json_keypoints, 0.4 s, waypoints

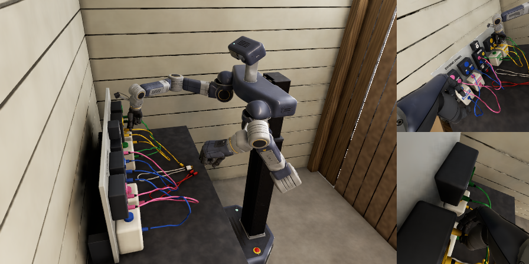R 641 -188 231, 29 37 -88, -12 -90 -42, 6, tips 6 37 124, 24 58 126, 7 57 126, -10 41 63, -21 40 57. L 368 439 406, 11 -25 -96, -88 43 -22, 12, tips 15 -28 124, 16 -66 125, 6 -44 75, -10 -40 66, -21 -39 59. Base. Camera 623 1216 1014, -23 -83 -51, -97 25 2
{"right": {"points": [607.0, -232.4, 337.2, 642.9, -176.3, 236.5, 639.8, -199.3, 225.8], "thumb": [6.5, 37.0, 124.0], "index": [24.5, 58.0, 126.1], "middle": [6.7, 57.1, 125.9], "ring": [-10.0, 40.8, 62.8], "little": [-21.3, 40.0, 56.7]}, "left": {"points": [354.5, 469.2, 521.6, 354.1, 446.0, 402.8, 382.5, 432.0, 409.8], "thumb": [14.5, -27.6, 124.2], "index": [15.5, -66.1, 125.3], "middle": [6.4, -43.9, 74.8], "ring": [-9.9, -39.9, 66.1], "little": [-21.3, -39.3, 59.4]}, "base": [0.0, 0.0, 0.000]}

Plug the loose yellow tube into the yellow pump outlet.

{"right": {"points": [606.9, -232.6, 337.4, 644.1, -169.1, 240.3, 639.0, -207.1, 222.7], "thumb": [17.4, 27.2, 124.0], "index": [23.5, 64.2, 125.6], "middle": [6.5, 65.1, 125.1], "ring": [-10.0, 39.9, 65.8], "little": [-21.5, 40.0, 59.1]}, "left": {"points": [353.8, 469.3, 521.8, 353.4, 446.1, 403.0, 381.7, 432.1, 410.0], "thumb": [14.7, -28.0, 124.2], "index": [15.4, -66.1, 125.3], "middle": [6.3, -43.9, 74.7], "ring": [-10.0, -39.9, 65.5], "little": [-20.7, -39.3, 58.6]}, "base": [-0.3, 0.0, 0.000]}
